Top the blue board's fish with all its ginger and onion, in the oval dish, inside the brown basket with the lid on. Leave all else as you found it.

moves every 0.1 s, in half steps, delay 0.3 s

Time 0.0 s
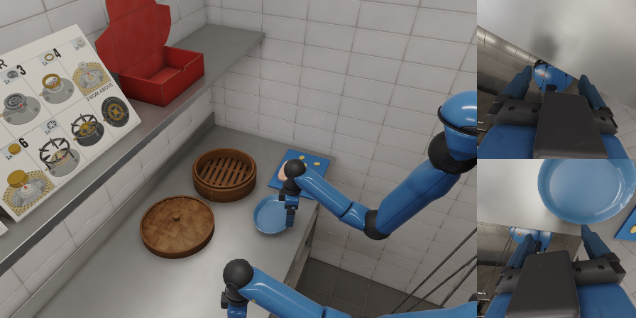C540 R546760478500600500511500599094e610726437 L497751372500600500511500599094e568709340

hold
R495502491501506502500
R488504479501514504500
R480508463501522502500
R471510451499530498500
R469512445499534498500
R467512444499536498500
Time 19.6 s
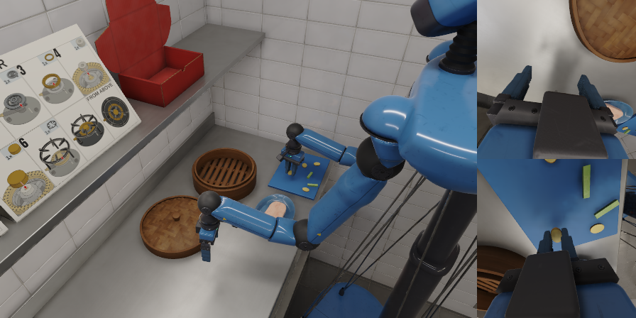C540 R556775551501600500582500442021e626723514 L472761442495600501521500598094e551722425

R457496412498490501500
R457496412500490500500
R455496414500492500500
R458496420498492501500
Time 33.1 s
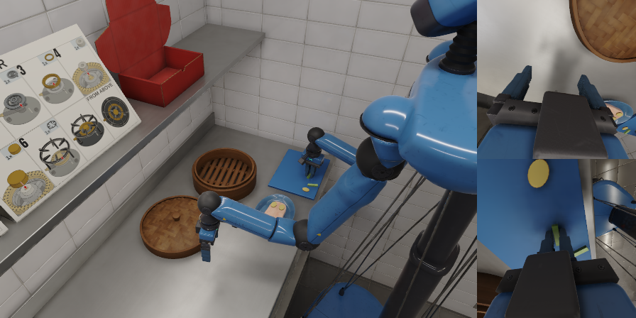C540 R583785561500600500583500444015e644728510 L472761442495600501521500598094e551722425

hold
hold
hold
R498470494
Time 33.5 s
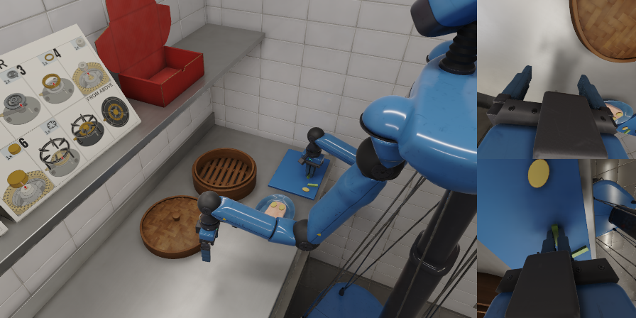C540 R582785561500600500583500444010e644728510 L472761442495600501521500598094e551722425

R491446486500500500496
R470456458500498500500
R450480427500494500500
R440490413500494500500
R438494412500494500500
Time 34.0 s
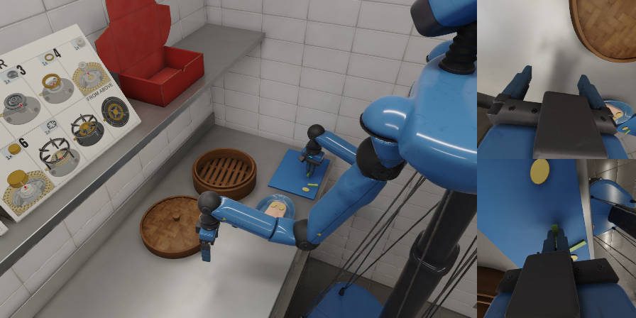C540 R579777557500600500583500444007e643728509 L472761442495600501521500598094e551722425

R436494413498494501500
R438494412498496501500
R438494412498496501500
R438494412498494501500
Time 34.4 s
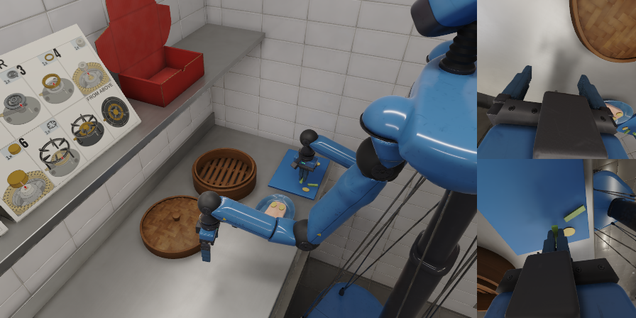C540 R566775537500600500586500448007e639727506 L472761442495600501521500598094e551722425

R436494413500494500500
R436496413500494500500
R438496414498494501500
R443496421498496501500
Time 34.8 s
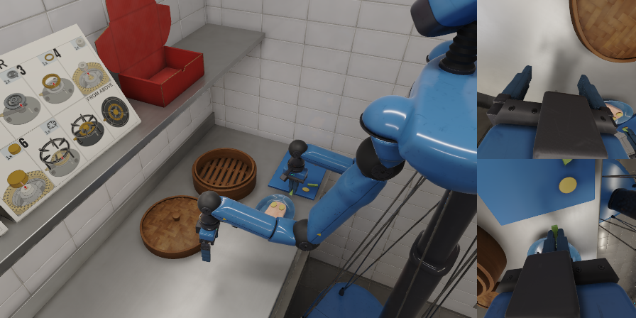C540 R554774521501600500587500451007e630725503 L472761442495600501521500598094e551722425

R455496436499496503500
R469498456
R485498478
hold
